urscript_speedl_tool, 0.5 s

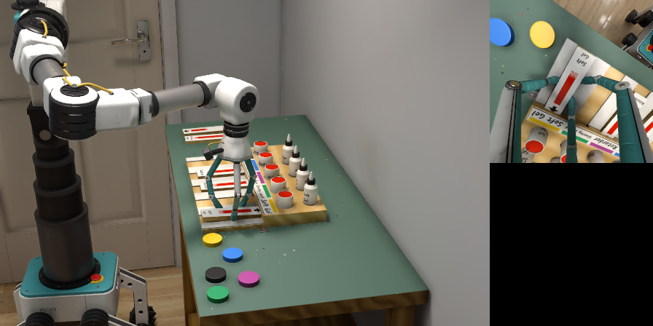R -40 814 1449, -7 100 -1, -17 0 98, 46, tips 0 -33 199, 25 14 199, -23 14 198. Base. Camera 842, 0 43 90, 100 1 0

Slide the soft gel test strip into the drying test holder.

speedl(in_tool([-0.026, -0.002, -0.002, 0.00, 0.00, 0.00]), a=5)
rq_move(209)
set_thumb([0.000, 0.000, 0.000])
set_index([0.000, 0.000, 0.000])
set_middle([-0.003, -0.001, 0.001])
set_base([0.000, 0.000, 0.000])
